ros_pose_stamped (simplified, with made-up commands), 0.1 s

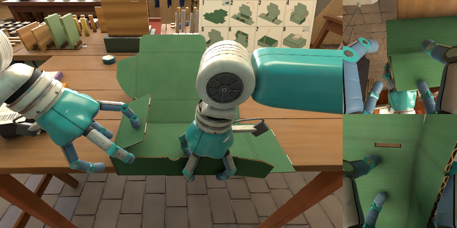R 357 -68 14, 1 0 -100, -74 68 0, 72, tips 0 -45 123, 41 0 123, 0 40 123, -39 0 122. L 349 100 89, 11 -50 -86, 74 62 -27, 81, tips 0 47 123, 46 0 123, 0 -47 123, -48 0 123. Base. Head 0 42. Camera 159 0 334, 74 0 -67, 0 -100 0
right_pose: {position: {x: 0.3567, y: -0.0678, z: 0.0137}, orientation: {x: -0.403, y: 0.915, z: 0.001, w: 0.003}}
right_gripper: {position: 0.0718}
right_thumb: {thumb_x: 0.0000, thumb_y: -0.0449, thumb_z: 0.1225}
right_index: {index_x: 0.0409, index_y: 0.0000, index_z: 0.1229}
right_middle: {middle_x: 0.0000, middle_y: 0.0403, middle_z: 0.1226}
right_ring: {ring_x: -0.0386, ring_y: 0.0000, ring_z: 0.1217}
left_pose: {position: {x: 0.3487, y: 0.1003, z: 0.0889}, orientation: {x: 0.377, y: 0.887, z: -0.217, w: 0.153}}
left_gripper: {position: 0.0808}
left_thumb: {thumb_x: 0.0000, thumb_y: 0.0468, thumb_z: 0.1234}
left_index: {index_x: 0.0463, index_y: 0.0000, index_z: 0.1230}
left_middle: {middle_x: 0.0000, middle_y: -0.0474, middle_z: 0.1230}
left_ring: {ring_x: -0.0479, ring_y: 0.0000, ring_z: 0.1230}
base: {forward: 0.0000, left: 0.0000, turn_left: 0.000}
head: {pan: 0.000, tilt: 0.731}

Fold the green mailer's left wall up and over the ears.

right_pose: {position: {x: 0.3540, y: -0.0699, z: 0.0047}, orientation: {x: -0.402, y: 0.915, z: 0.009, w: -0.009}}
right_gripper: {position: 0.0705}
right_thumb: {thumb_x: 0.0000, thumb_y: -0.0431, thumb_z: 0.1229}
right_index: {index_x: 0.0404, index_y: 0.0000, index_z: 0.1229}
right_middle: {middle_x: 0.0000, middle_y: 0.0400, middle_z: 0.1226}
right_ring: {ring_x: -0.0418, ring_y: 0.0000, ring_z: 0.1227}
left_pose: {position: {x: 0.3428, y: 0.0961, z: 0.0754}, orientation: {x: 0.400, y: 0.869, z: -0.182, w: 0.229}}
left_gripper: {position: 0.0802}
left_thumb: {thumb_x: 0.0000, thumb_y: 0.0467, thumb_z: 0.1234}
left_index: {index_x: 0.0465, index_y: 0.0000, index_z: 0.1228}
left_middle: {middle_x: 0.0000, middle_y: -0.0472, middle_z: 0.1229}
left_ring: {ring_x: -0.0463, ring_y: 0.0000, ring_z: 0.1230}
base: {forward: 0.0001, left: 0.0000, turn_left: 0.000}
